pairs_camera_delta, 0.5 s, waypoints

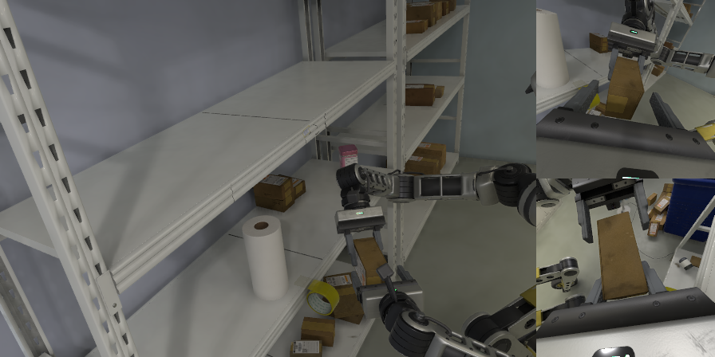R 234 190 1004, 12 93 -36, -99 13 1, 51. L 238 209 927, -2 -27 96, 99 -13 -1, 90. Camera 1360, -13 -89 -44

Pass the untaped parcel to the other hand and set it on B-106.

R: position x=-34 y=-17 z=+68 rotation rx=+2.0 ry=+13.9 rz=+6.9 grip=-4 | L: position x=+0 y=+7 z=-102
